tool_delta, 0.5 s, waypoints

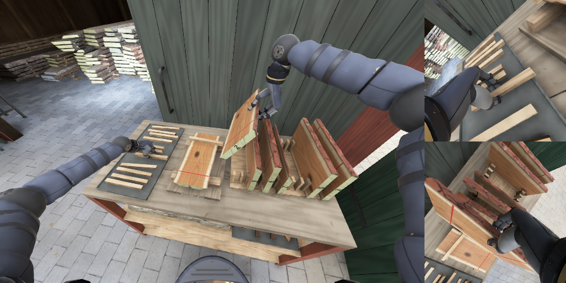R 172 320 489, -61 79 11, 77 62 -14, 18, tips 15 26 125, 22 60 125, 5 58 126, -13 56 122, -27 53 108. L -349 626 513, 0 100 0, -17 0 -99, 13, tips 15 -32 124, 23 -60 125, 6 -60 125, -10 -40 63, -21 -39 57. Base. Head 0 45. Camera 1497, 0 71 71, 100 0 0

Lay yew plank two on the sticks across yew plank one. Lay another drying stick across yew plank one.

R499498497501500500485t502551472i497471485m500482490r501494498l502497499 L557521435500500501487t502484495i498509497m499507498r500500496l500500497 B500500500
